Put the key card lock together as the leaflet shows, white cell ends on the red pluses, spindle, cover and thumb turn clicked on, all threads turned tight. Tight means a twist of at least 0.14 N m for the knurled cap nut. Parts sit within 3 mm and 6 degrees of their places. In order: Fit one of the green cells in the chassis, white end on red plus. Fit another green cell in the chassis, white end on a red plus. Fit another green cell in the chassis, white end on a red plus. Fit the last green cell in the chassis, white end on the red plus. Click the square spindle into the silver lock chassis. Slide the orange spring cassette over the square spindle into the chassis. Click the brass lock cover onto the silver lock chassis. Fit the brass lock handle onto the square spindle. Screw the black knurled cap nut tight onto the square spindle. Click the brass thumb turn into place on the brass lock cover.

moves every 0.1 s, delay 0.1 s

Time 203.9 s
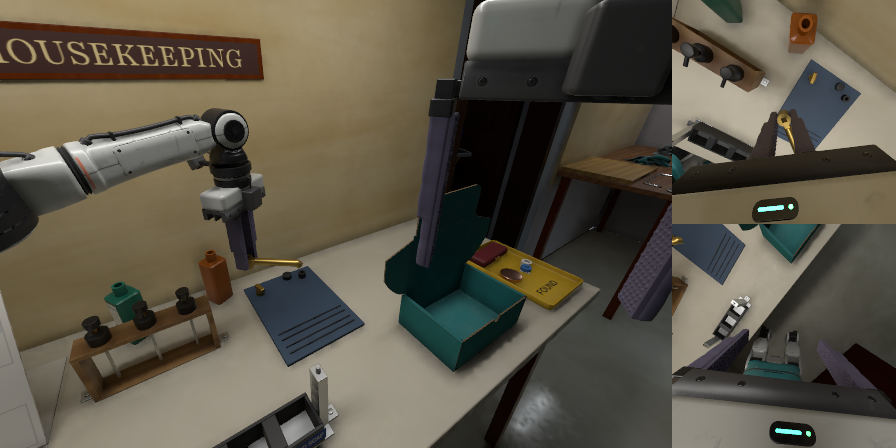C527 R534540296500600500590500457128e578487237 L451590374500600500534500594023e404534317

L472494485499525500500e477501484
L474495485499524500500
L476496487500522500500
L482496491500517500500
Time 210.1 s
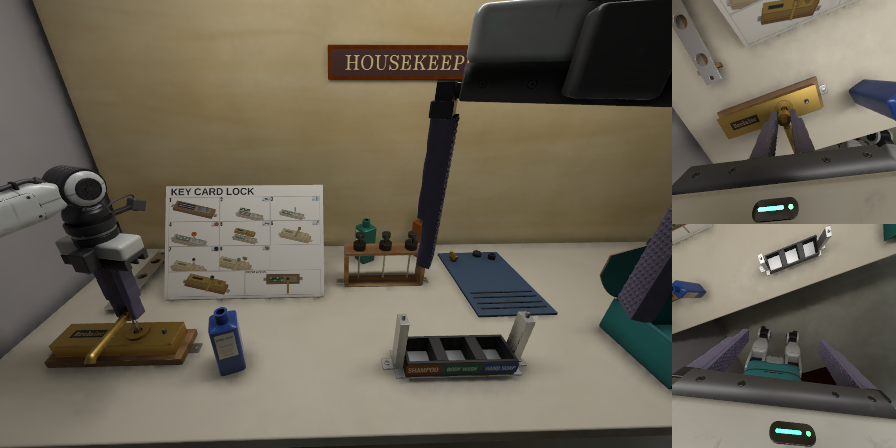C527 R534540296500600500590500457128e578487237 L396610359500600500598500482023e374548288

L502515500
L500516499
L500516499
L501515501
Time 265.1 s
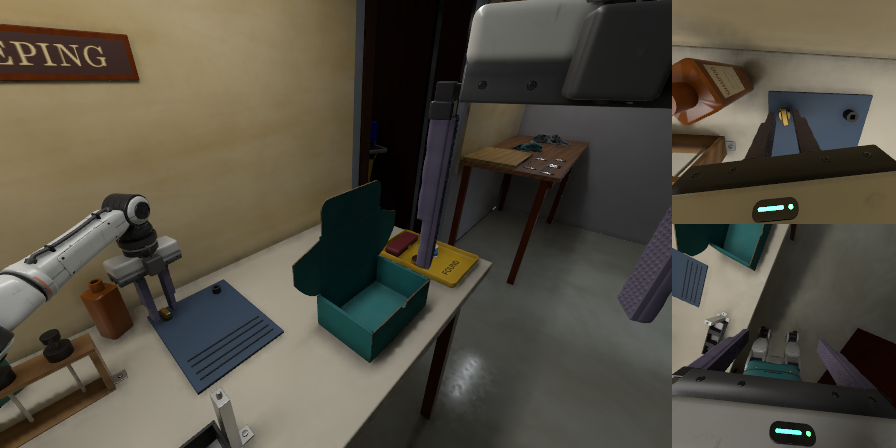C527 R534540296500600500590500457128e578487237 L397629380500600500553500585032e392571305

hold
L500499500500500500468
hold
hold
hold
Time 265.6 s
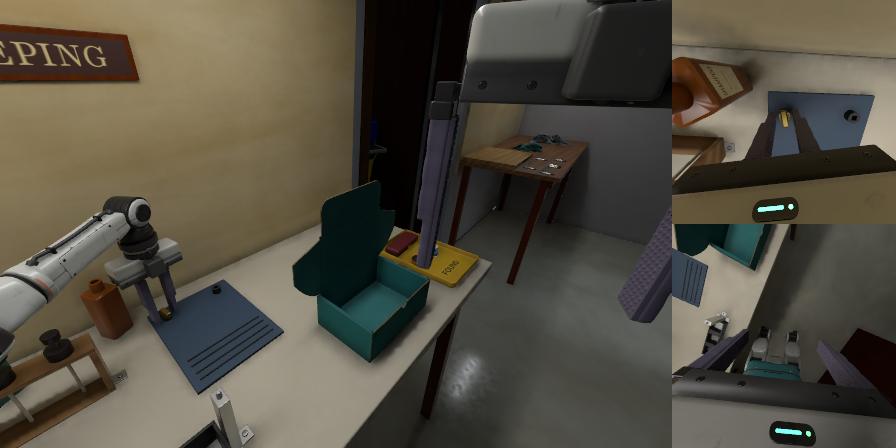C527 R534540296500600500590500457128e578487237 L397630380500600500553500585030e392571305

hold
hold
L500498500
L500490499
L501479496500499500500
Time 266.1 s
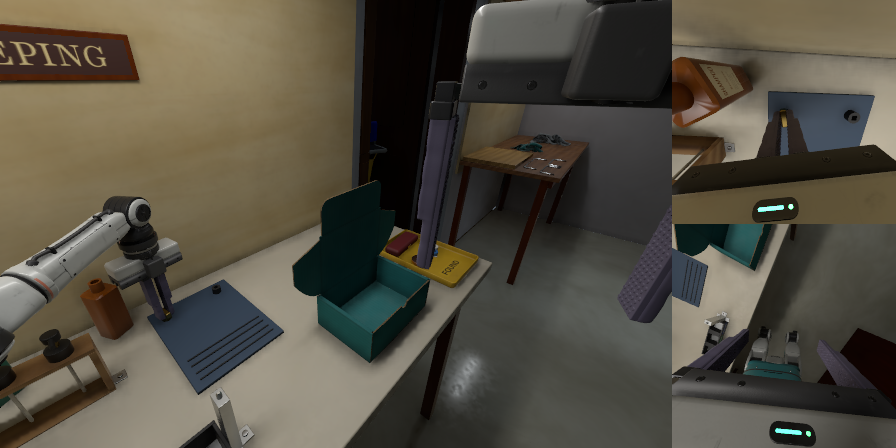C527 R534540296500600500590500457128e578487237 L397630380500600500553500585011e392571305

L502469487500497500500
L502463477500494500500
L502461471500493500500
L503462468499492499500
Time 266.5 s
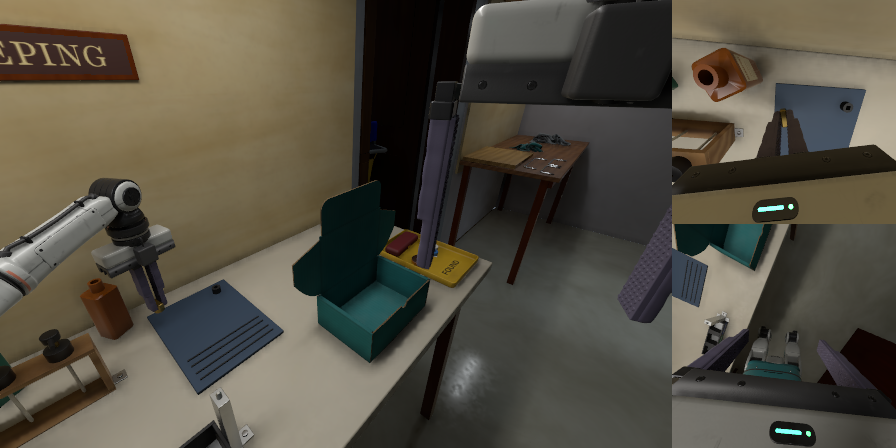C527 R534540296500600500590500457128e578487237 L398618374500600501549499587011e386567301

L503464466499491499500
L503465465499491499500
L505466466499492500500e480429469
L506468468499493499500e488429468
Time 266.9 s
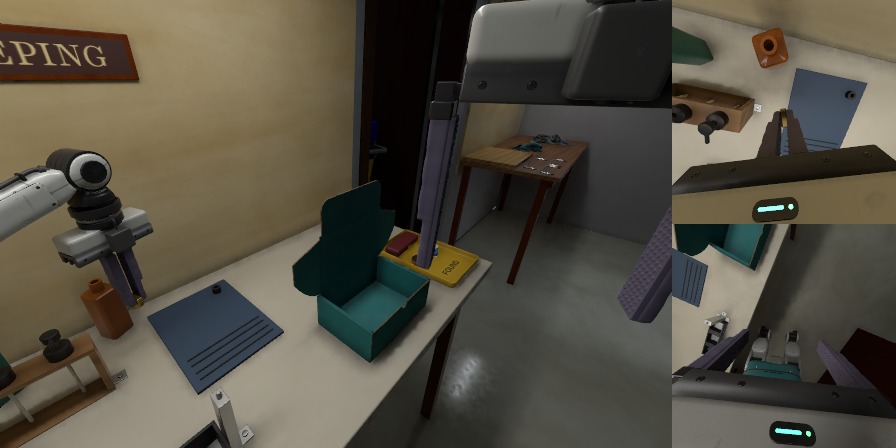C527 R534540296500600500590500457128e578487237 L399602360499600501538499592011e375552290

L504470469499492498500
L503472469499492498500
L502477474500493499500
L501483482500495500500
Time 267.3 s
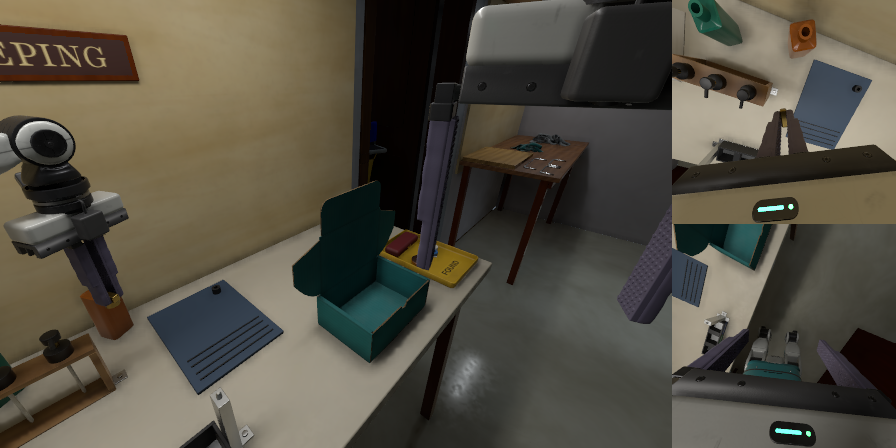C527 R534540296500600500590500457128e578487237 L401589347500600500528500596011e372528277

L501490491
L501497497
hold
hold
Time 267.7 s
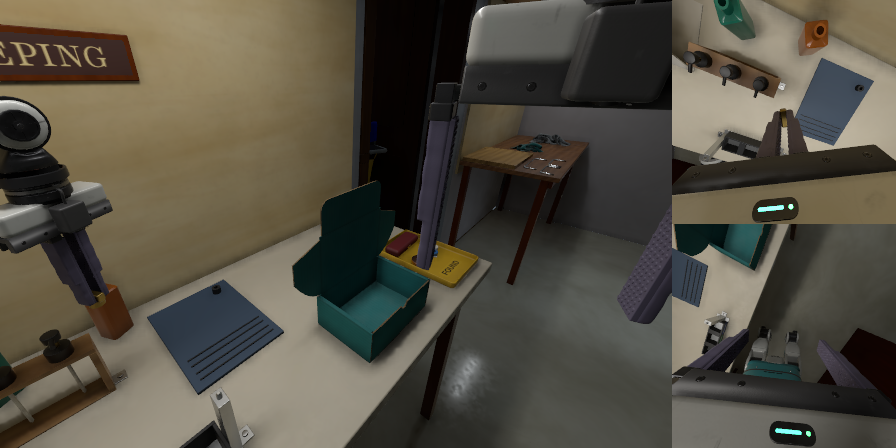C527 R534540296500600500590500457128e578487237 L401584342500600500523500597011e371524273

hold
B499500504
B496500512
B491500523
L498500499 B487500533
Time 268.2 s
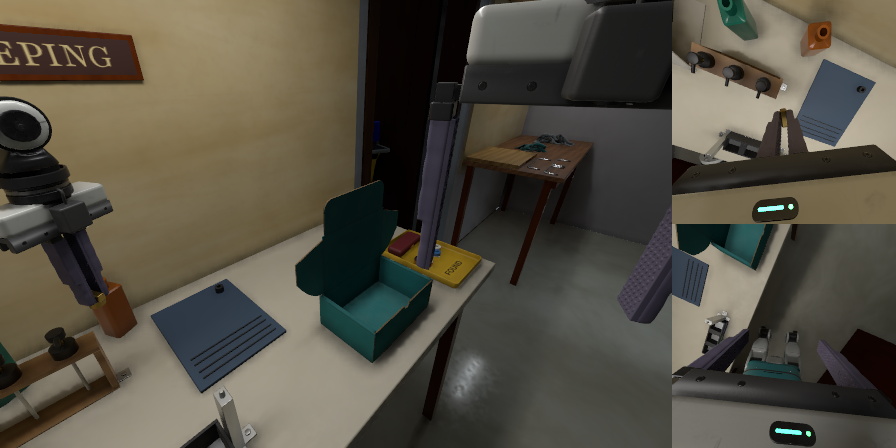C527 R534540296500600500590500457128e578487237 L401584341500600500523500597011e371524273

B484499543
R499500500 L499499499 B481499552
B478499560
L499500499 B476499567
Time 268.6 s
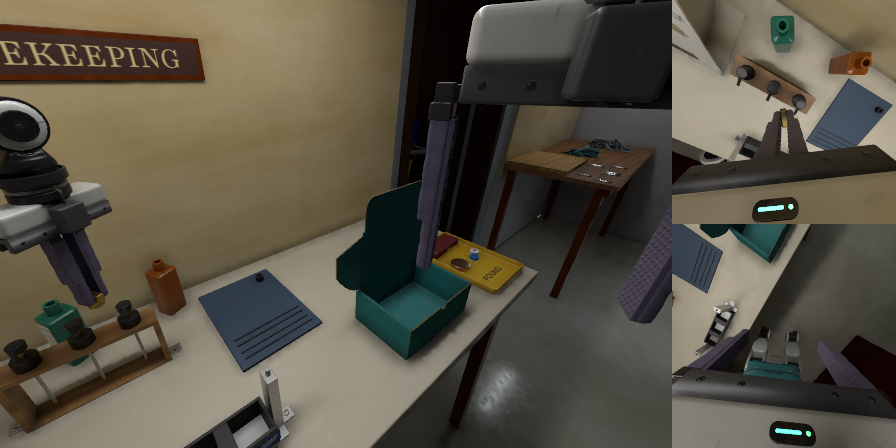C527 R534540296500600500590500457128e578487237 L401584341500600500523500597011e371524272

B474498572
R499500500 B472498576
L500499499 B471498578
B472498578
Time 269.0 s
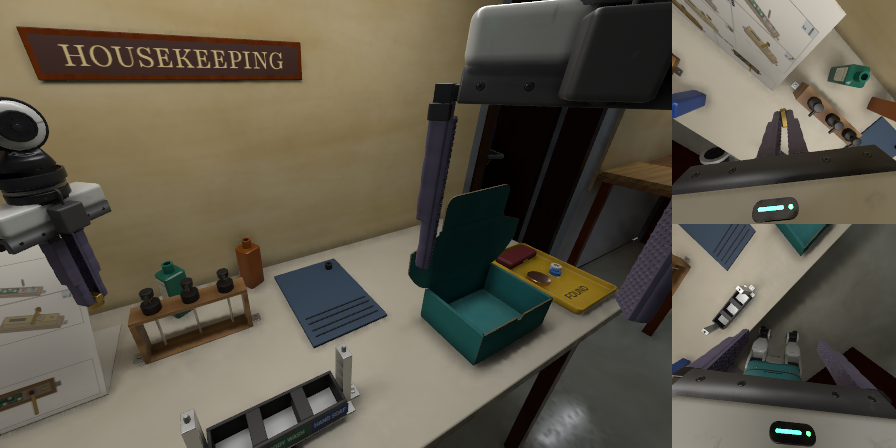C527 R534540296500600500590500457128e578487237 L401584341500600500523500597011e371524272

B472498577
R501500500 B473498575
B474498571
B476498566
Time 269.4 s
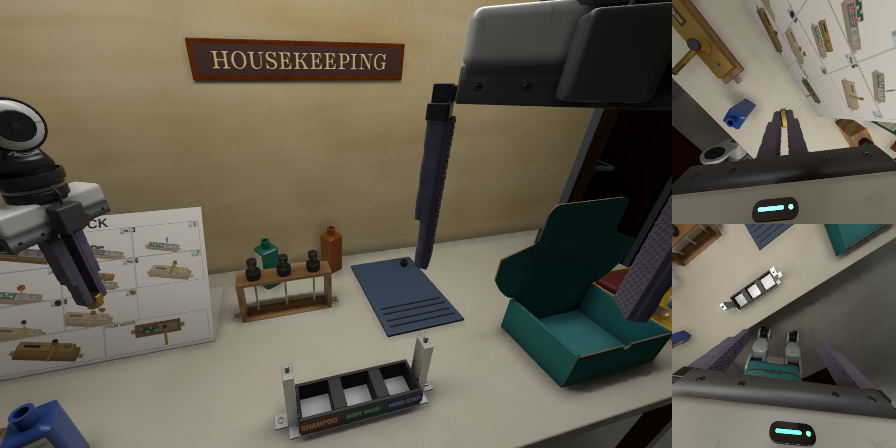C527 R533540296500600500590500457128e578487237 L400584341500600500523500597011e371524272

R501500500 B478499559
B482499551
R501500500 L501500501 B485499542
B488499532
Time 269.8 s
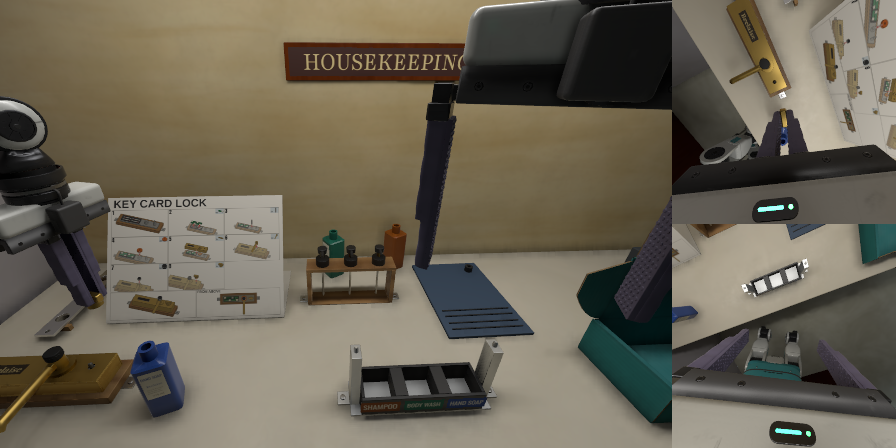C527 R534540296500600500590500457128e578487237 L401584341500600501523499597011e372524272

B492500522
R501500500 L501500500 B496500511
L502500501
L502500501
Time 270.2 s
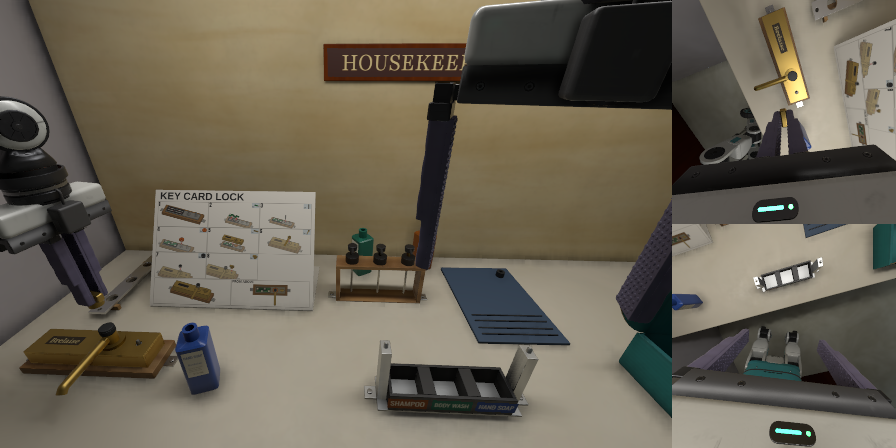C527 R534540296500600500590500457128e578487237 L401584341500600501523499597011e372524273

hold
L499500500
hold
hold
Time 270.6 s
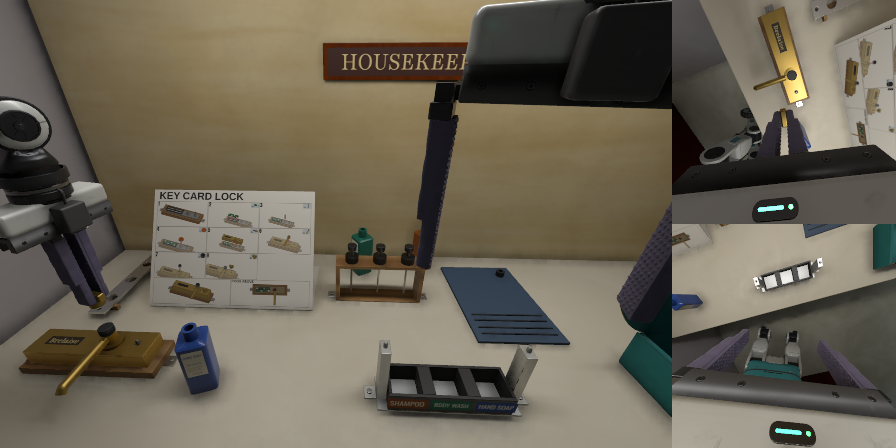C527 R534540296500600500590500457128e578487237 L401584342500600500523500597011e371524273

hold
L500498502500499500500
L499500505500497500500
L499517510500495500500
L498536514500493500500
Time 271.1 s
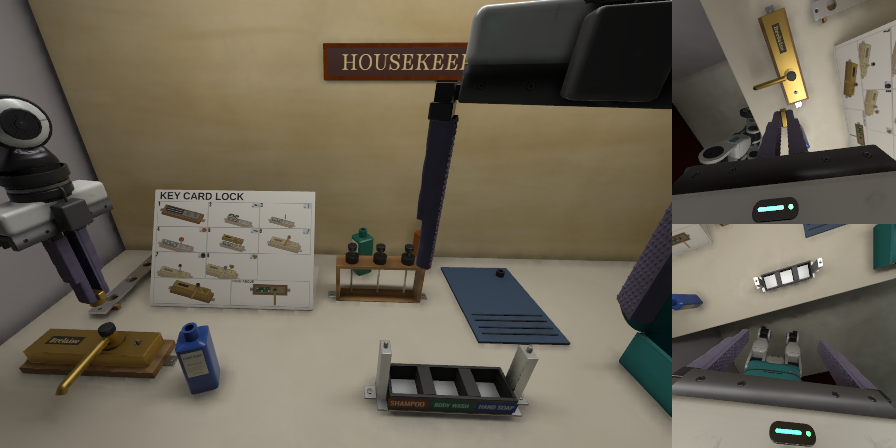C527 R534540296500600500590500457128e578487237 L401584343500600500521500598011e372525274

L498546517500492500500
L498546517500492500500
L498542514501493500500
L499538511501495500500
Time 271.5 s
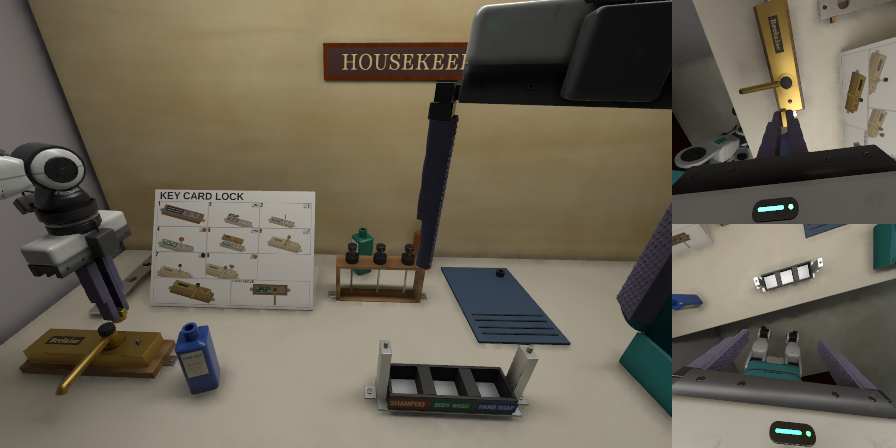C527 R534540296500600500590500457128e578487237 L400601349500600499510501599011e372532280

L500529507501497500500
L500519504
L500509501
hold
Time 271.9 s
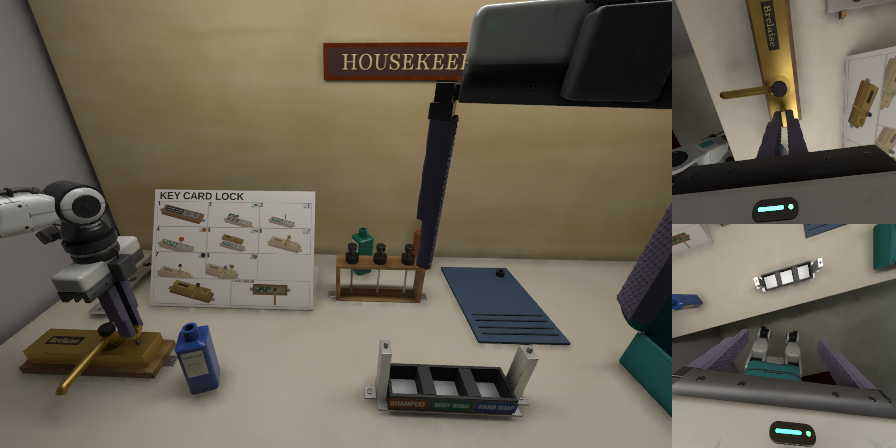C527 R534540296500600500590500457128e578487237 L400615352500600500505500600011e372537283

hold
hold
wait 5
L500500501
hold
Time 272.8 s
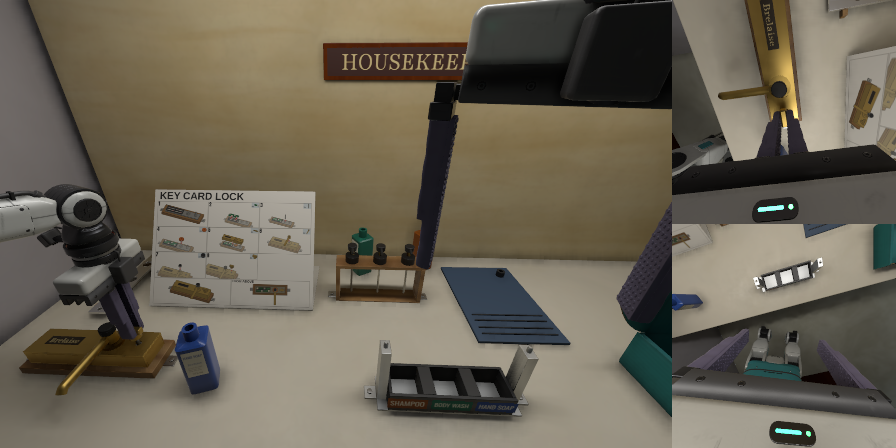C527 R534540296500600500590500457128e578487237 L400615353500600500505500600011e372537283

hold
hold
L500506500499499500500
L500511499
L501514500
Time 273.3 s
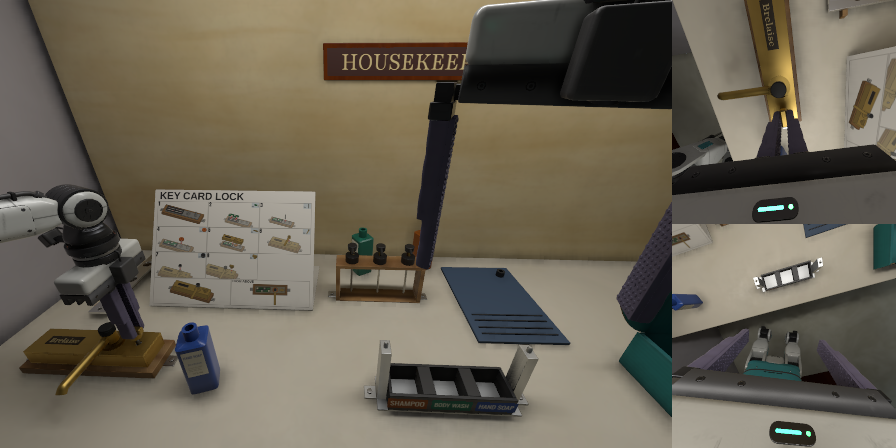C527 R534540296500600500590500457128e578487237 L400616353500600500505500600011e372538284

L501513500
L500513500501500500500
L500516500
L500517500
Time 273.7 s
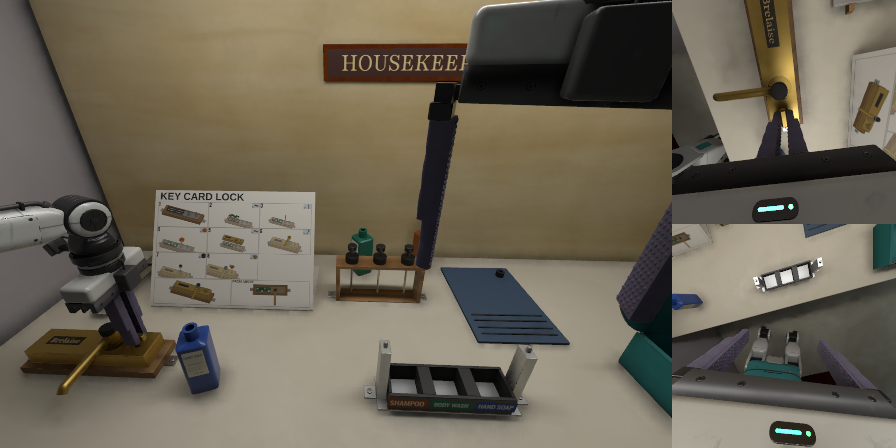C527 R534540296500600500590500457128e578487238 L400620353500600500504500600011e372539285

hold
hold
L500511500
L500505500
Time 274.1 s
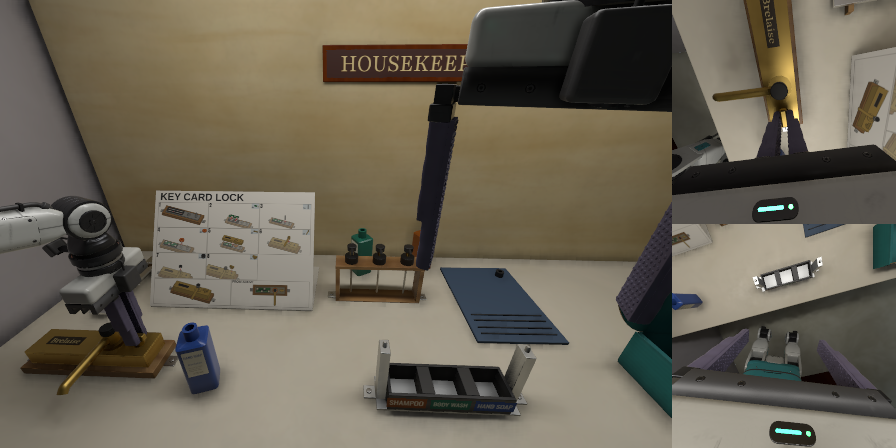C527 R534540296500600500590500457128e578487238 L399620353500600501504499600011e372538285

L500501501
L500498501
hold
hold
hold
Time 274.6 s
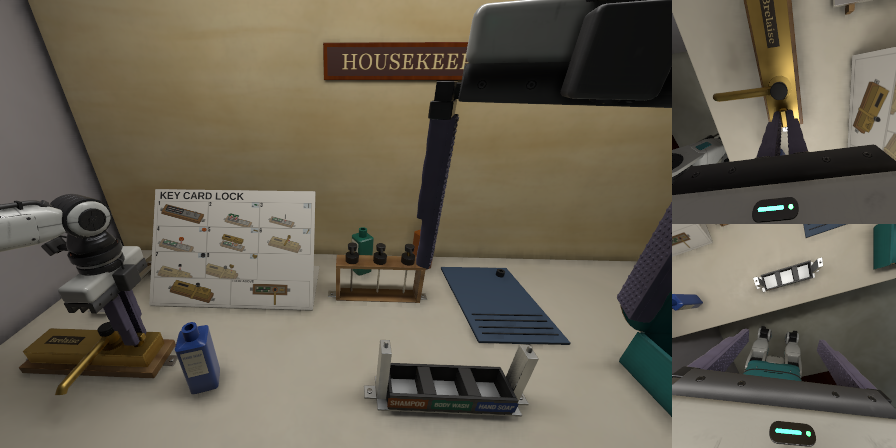C527 R534540296500600500590500457128e578487237 L400619352500600500504500600011e372538284

L500499501
L500500501500500500513
hold
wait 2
L500498499
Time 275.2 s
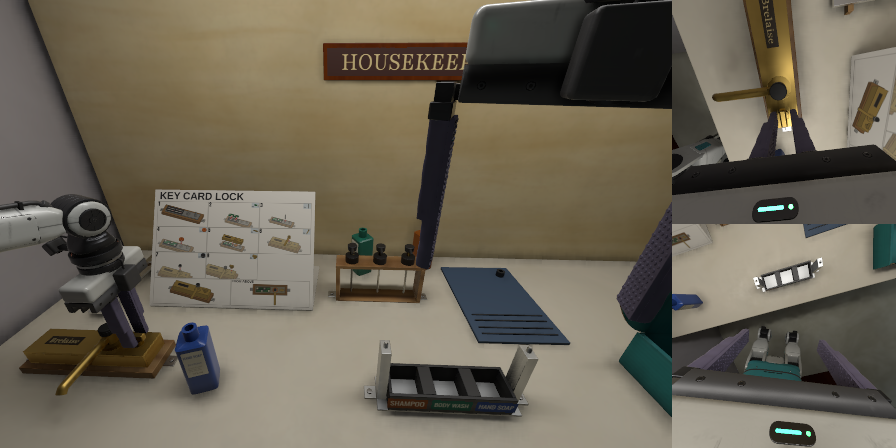C527 R534540296500600500590500457128e578487237 L400619353500600500504500600024e372538284

L500489499
L501478500500500500540
L501466499500500500540
L502458496500500501540
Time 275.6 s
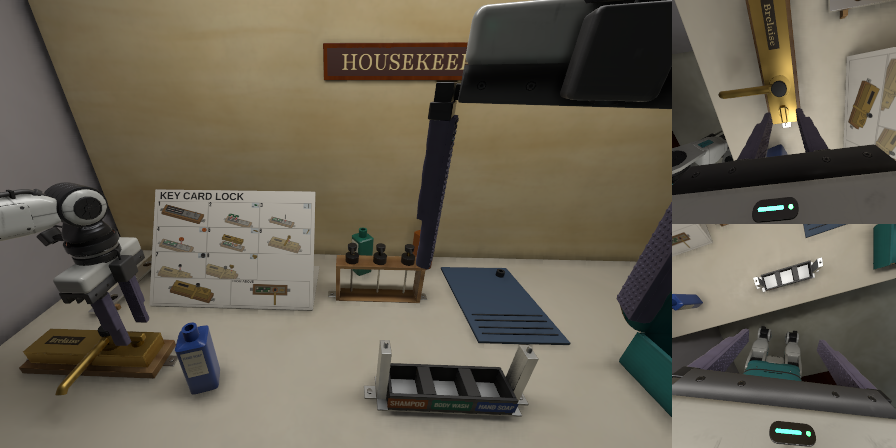C527 R534540296500600500590500457128e578487237 L400613353500600500504500600056e372537283

L505456491500500501526
L508459488
L508469488
L506480490
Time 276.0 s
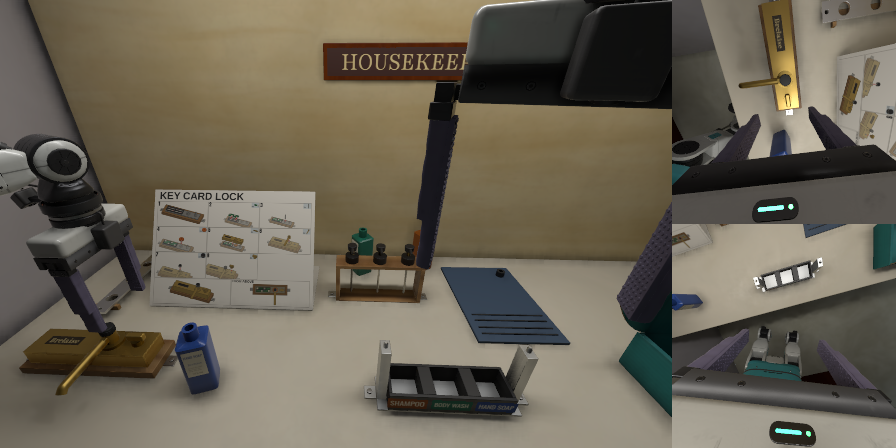C527 R534540296500600500590500457128e578487237 L402594349499600501504499600090e372532280

L503491495
L501497499499500499500
hold
L500501500
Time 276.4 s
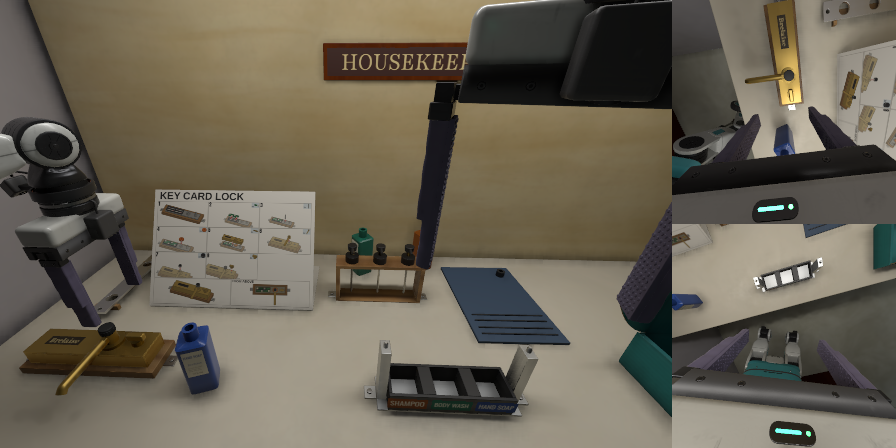C527 R534540296500600500590500457128e578487237 L404590347500600500504500600090e372531279

hold
hold
hold
hold
